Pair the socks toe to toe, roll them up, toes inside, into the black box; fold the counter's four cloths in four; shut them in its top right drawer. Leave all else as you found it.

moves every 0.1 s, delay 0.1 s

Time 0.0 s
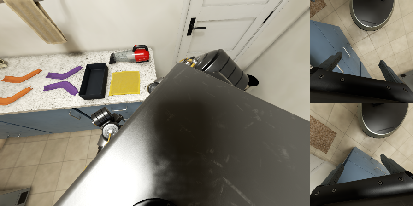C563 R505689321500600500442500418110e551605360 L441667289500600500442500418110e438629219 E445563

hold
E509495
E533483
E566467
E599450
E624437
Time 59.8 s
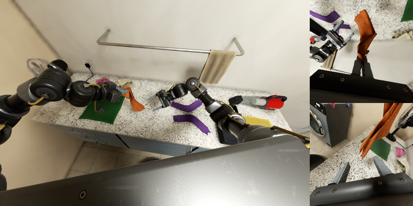C555 R495644345417555488455449573070e590615308 L463602341548561563421500561006e371572284 E490555

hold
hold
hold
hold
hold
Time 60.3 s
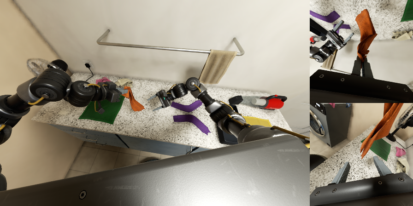C555 R495644345417555488455449573070e590615308 L463602341548561563421500561006e371572284 E490555

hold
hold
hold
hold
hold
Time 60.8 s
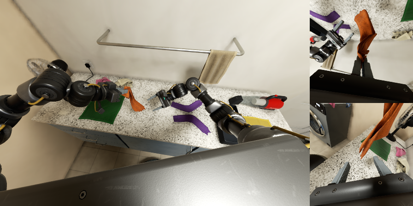C555 R495644345417555488455449573070e590615308 L463602341548561563421500561006e371572284 E490555

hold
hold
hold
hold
R494502500500500501500
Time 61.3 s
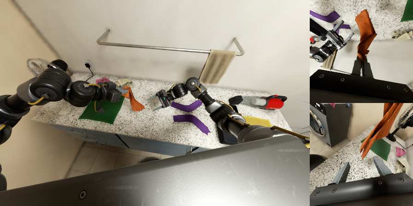C555 R495644345417555488455449573070e590615308 L463602341548561563421500561006e371572284 E490555

R489504499499500502500
R485506498498500502500
R484507498498500502500
R482507498499500503500
R481508498498500503500
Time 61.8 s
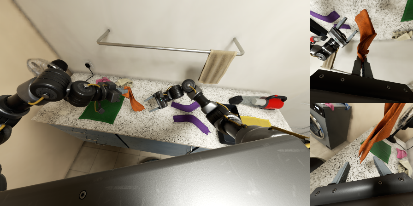C555 R488647344415551486457449574070e585617307 L463602341548561563421500561006e371572284 E490555

R480508497498500503500
R481508498498501503500
R482508498498501502500
R484507498498500502500
R485506498499500502500
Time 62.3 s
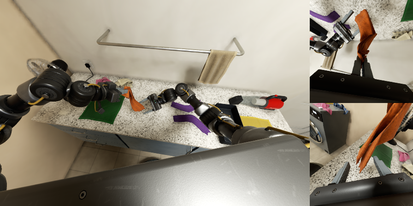C555 R478651343413546485460450576070e577619307 L463602341548561563421500561006e371572284 E490555

R488506498499500502500
R493503499
hold
hold
hold
R500500500500500500492
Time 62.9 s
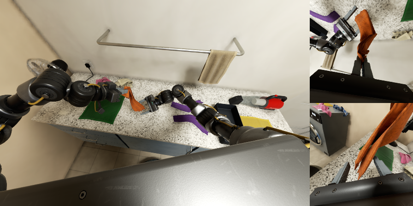C555 R474653343412544484461450577070e573620307 L463602341548561563421500561006e371572284 E490555

hold
hold
R500500499500500500492
hold
R501500500500500500492
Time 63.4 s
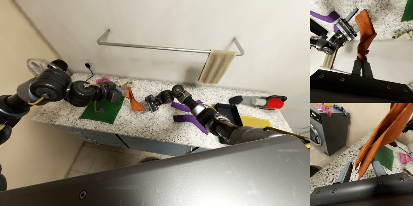C555 R473653342412544484461450577054e573620307 L463602341548561563421500561006e371572284 E490555

hold
R500499500500500500492
hold
R500500500500500500492
hold
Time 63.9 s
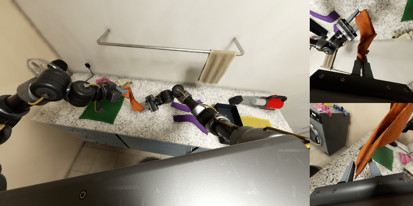C555 R474653342412544484461450577032e573620307 L463602341548561563421500561006e371572284 E490555

R500500500500500500492
hold
R500500500500500500492
hold
R500500499500500500494
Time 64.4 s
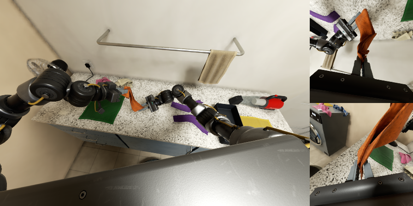C555 R474653343412544484461450577014e573619307 L463602341548561563421500561006e371572284 E490555

hold
R500500500500500500497
hold
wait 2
R500499500500500500497
hold
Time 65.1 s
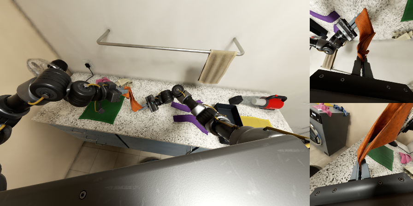C555 R474653342412544484461450577004e573620307 L463602341548561563421500561006e371572284 E490555

hold
hold
hold
R501496497505498504500 L503498512499504501500
R502492495509496507500 L505497525499507501500
R503491495510495508500 L508497530499509501500
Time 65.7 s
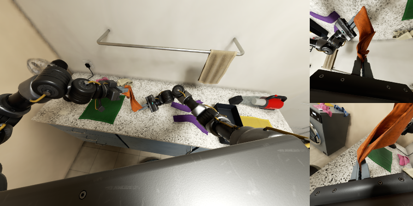C555 R474652342411542484461445574004e573620306 L464602344550562560423500564006e371572285 E490555

R502491495510495508500 L509499530499509501500
R501490495511495508500 L509502529499509501500
R502490494511496508500 L508504527500509501500e512497512
R502490493511496509500 L509506525500509501500
R502491494511496509500 L510509523500508501500
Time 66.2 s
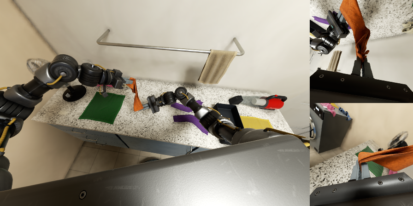C555 R475647339407532483465427558004e577622303 L468603360558564550435499576006e377571291 E490555

R502490494511496508500 L510512522500509501500
R502490494511496508500 L509514521500509502500
R501490494511497508500 L509516518499509502500
R501490494512497509500 L509517515499509501500
R502490494512497509500 L508518512500509501500
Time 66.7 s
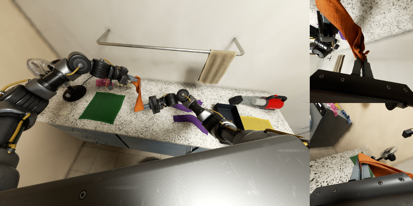C555 R476642336404521483474412539004e580623300 L474610371564566539449499586006e387571298 E490555

R502491494512498508500 L507520510500509501500
R502491494511498508500 L506521508499509501500
R502490494511498509500 L505522506499509502500
R502490494512499509500 L505522503500509502500
R502490494512499508500 L504523500500509501500
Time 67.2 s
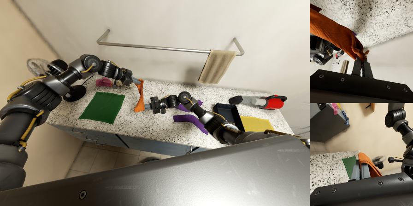C555 R477636333402509482488402518004e583625297 L477621375568568527464499593006e396572304 E490555

R502490494512499508500 L503523497499509501500
R501490494512499508500 L501523495499509502500
R501491494511500509500 L501522493500509502500
R502490494511500509500 L500522490500509501500
R502490494512501508500 L499521487499509501500
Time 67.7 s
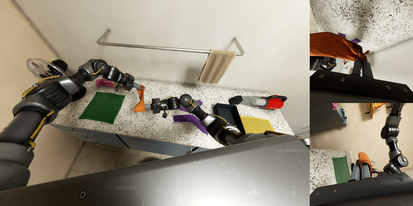C555 R478632330402498482503400497004e585626294 L478633373570570515481499598006e404573307 E490555

R501490495511501508500 L498519486499509502500
R501494496507500505500 L498512491
R500498498503500502500
hold
hold
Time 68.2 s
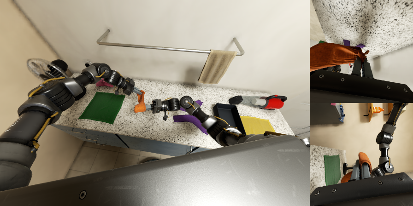C555 R478628328402492482511402484004e586627292 L478640369570571507490500600006e406575307 E490555

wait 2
R500499499502500501500 L502505497500501501500
R500499500505500501500 L504510495500501503500
R500499500507501501500 L504515493500500505500
R501499500507501502500 L504516493500500505500
R501499499508501502500 L505517491500500505500
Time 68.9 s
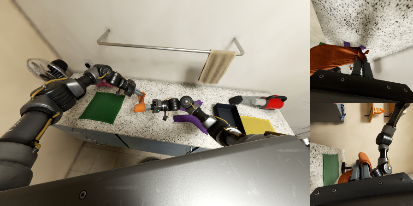C555 R478628328402491482513403477004e587627292 L479644367567574506491500600006e408577307 E490555

R500498499508500502500 L505517491500500506500
R500498499508500502500 L505518491499500506500
R500498500508501502500 L505517492499500505500
R500498500507501502500 L504515493500500505500
R500498499506500502500 L503512495501500504500
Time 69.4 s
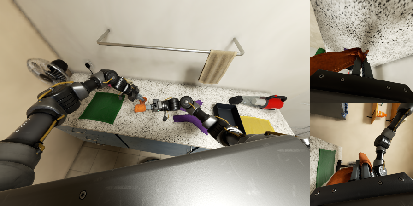C555 R478628328402490482515408465004e588627293 L482653362560580505491501600006e410580307 E490555

R500498499504500501500 L502508497500500503500
R499498499
hold
hold
L500501501501500500539
hold
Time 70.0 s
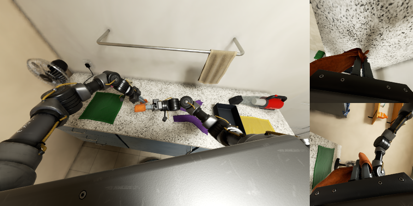C555 R478628329402490482516410460004e588627293 L482656361557582505491501600006e412581307 E490555

L499502500
hold
L500500500
hold
hold
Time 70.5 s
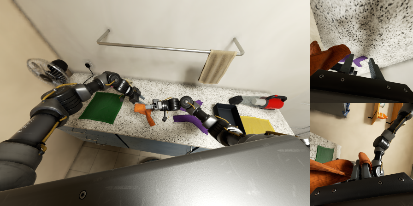C555 R478627328402490482517410460004e588627293 L482656361557582505491500600045e412581307 E490555

hold
hold
hold
hold
hold
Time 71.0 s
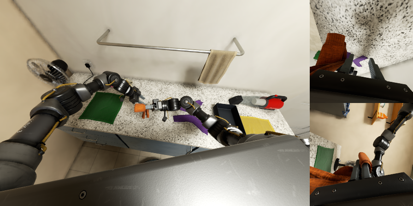C555 R478627328402490482517410460004e588627293 L482656361557582505491500600045e412581307 E490555

hold
hold
hold
hold
hold
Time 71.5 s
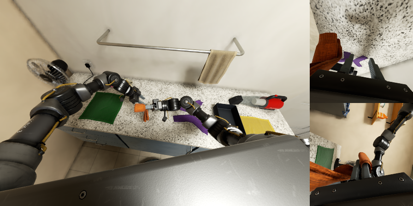C555 R478627328402490482517410460004e588627293 L482656361557582505491500600045e411581307 E490555

L499499500
L493494500500500497500
L486489500500500495500
L481486500501499493500
L481485500501500492500e475496492
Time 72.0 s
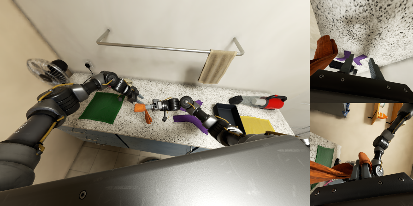C555 R478627328402490482517410460004e587627293 L478653361561579506491500600045e405581305 E490555

L480484500501500492500
L479482501501500491500
L478482500500500491500
L476482499500500490500
L477484491499499488500
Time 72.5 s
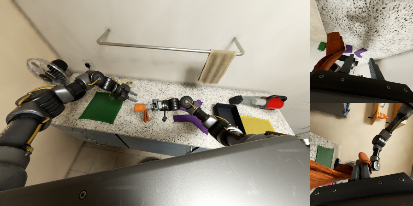C555 R478627328402490482517410460004e588627293 L468645361571570507490500600045e395579301 E490555

L479487482497497486500
L481490475495495485500
L482492472494495485500
L483492471494495485500
L484492472495495484500
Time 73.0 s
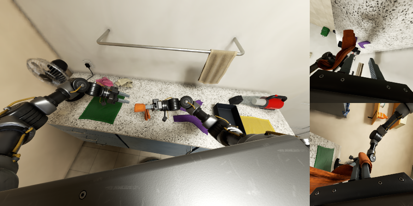C555 R478627328402490482516410460004e588627293 L458638352585551508485509599045e380585287 E490555

L484492473495496485500
L484493475494496486500
L485493476495496487500
L486494477495496487500
L487494479496496488500
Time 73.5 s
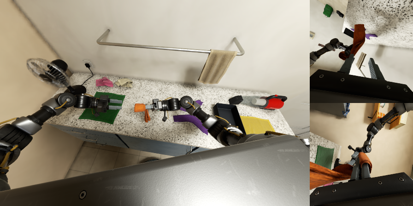C555 R478627328402490482516410460004e588627293 L449634338595529512481522596045e369593268 E490555

L488494480496496489500
L488494481496497489500
L489495484496497490500
L494497490
L498499497
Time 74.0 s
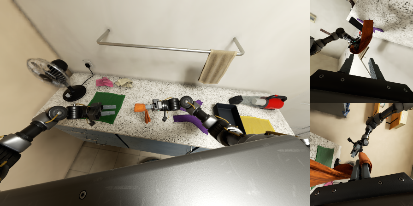C555 R478627328402490482516410460004e588627293 L442631328598511518480533592045e364597254 E490555

L500500500
hold
hold
hold
hold
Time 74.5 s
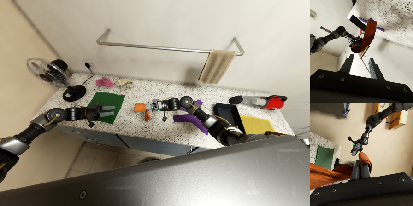C555 R478627328402490482517410460004e588627293 L442631327598509518480534592045e363598252 E490555

hold
hold
hold
hold
hold
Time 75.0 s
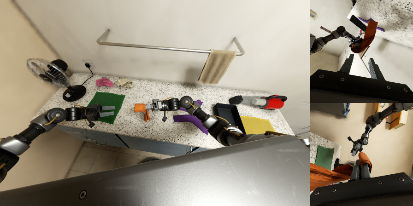C555 R478627328402490482517410460004e588627293 L442631327598509518480534592045e364598252 E490555

hold
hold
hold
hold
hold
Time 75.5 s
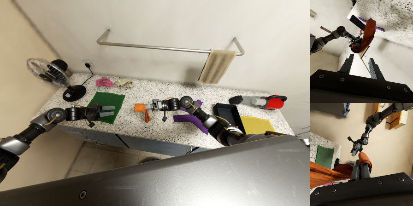C555 R478627328402490482516410460004e588627293 L442631327598509518480534592045e364598252 E490555

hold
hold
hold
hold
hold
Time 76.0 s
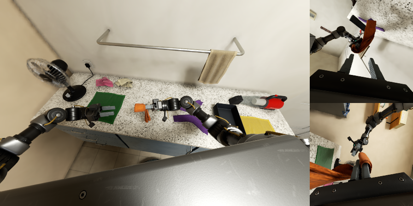C555 R478627328402490482516410460004e588627293 L442631327598509518480534592045e364598252 E490555

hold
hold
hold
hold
R500499500507501502500
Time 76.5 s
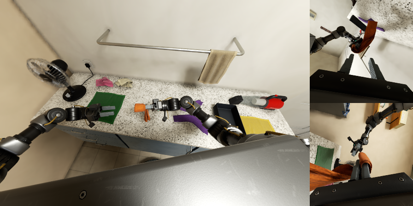C555 R478627328402490482516410460004e588627293 L442631327598509518480534592045e364598252 E490555

R500499500515502504500
R500499500518503505500
R500499500518503505500
R500499499518503505500
R500499500518503505500
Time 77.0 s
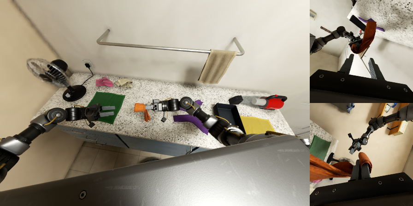C555 R478627328402488483520423440004e589626293 L442631327598509518480534592045e364598252 E490555

R501499500518503505500
R501499500518503504500
R500499500518502504500
R500499500518502505500
R500499500517503505500
